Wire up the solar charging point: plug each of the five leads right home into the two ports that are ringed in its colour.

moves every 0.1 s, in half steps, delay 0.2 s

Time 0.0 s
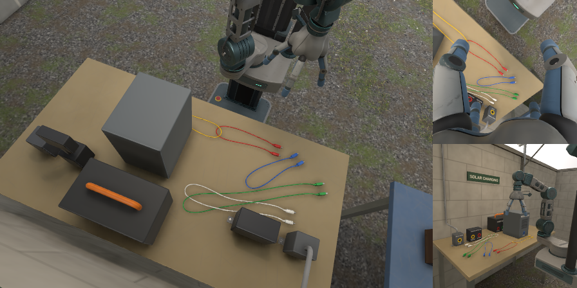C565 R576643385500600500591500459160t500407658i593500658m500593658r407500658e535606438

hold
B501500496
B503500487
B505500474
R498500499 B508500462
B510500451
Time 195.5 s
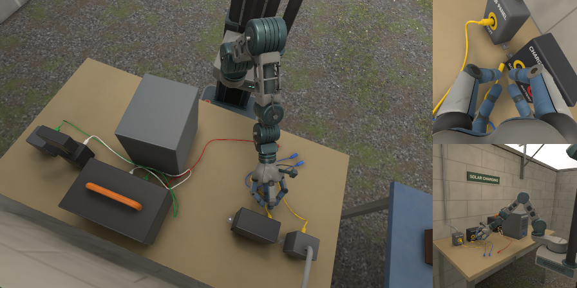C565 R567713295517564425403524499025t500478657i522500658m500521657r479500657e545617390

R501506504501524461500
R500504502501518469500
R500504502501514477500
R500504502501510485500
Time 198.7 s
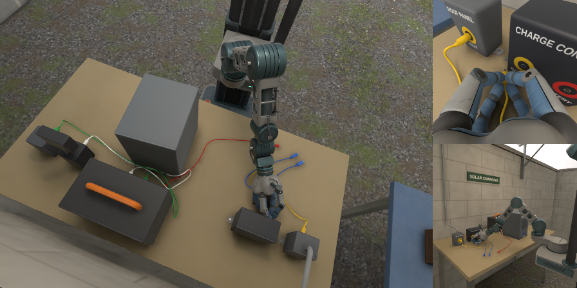C565 R570724285520557420421558521009t500488658i512500658m500516656r484500655e547627377

Rt500507499i493500499
Rt500508499i491500498
Rt500505498i494500497m500503502r497500502
Rt500509496i488500494m500497500r503500500
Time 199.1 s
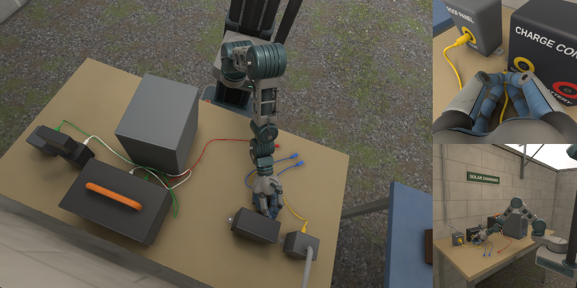C565 R570724285520557420421558521006t500490660i511500660m500516655r484500655e547627377

Rt500512493i483500490m500492497r508500497
Rt500513493i481500490m500490496r510500496
Rt500513493i481500490
hold
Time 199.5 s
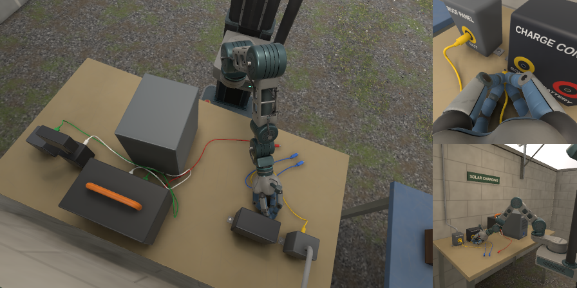C565 R570724286520557420421558521004t500492659i510500660m500514655r486500655e547627377

R498504500
R500498500
R500492500
R500484500t500511494i483500491m500493497r507500497
R499478502t500510495i486500493m500496498r504500498
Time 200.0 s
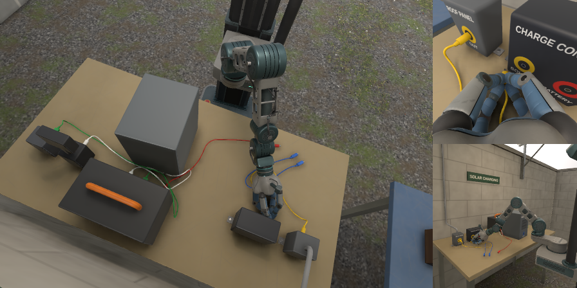C565 R570724286520557421421558522004t500492659i510500660m500514656r486500656e547627378

R498472500t500511494i484500491m500494497r506500497
R500466500t500512494i483500491m500493497r507500497
R500460500t500513493i482500490m500491496r509500496
R500468500i481500489m500491495r509500495
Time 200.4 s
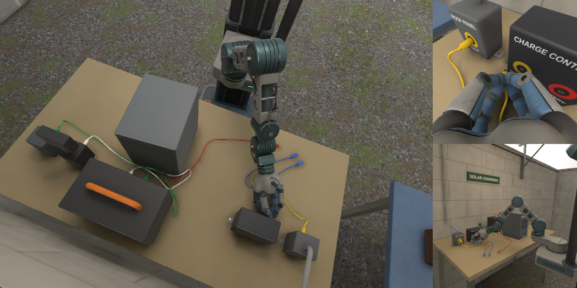C565 R570718286520557421421558522004t500492660i510500660m500514656r486500656e546623381

R500486500
R500498500
hold
hold
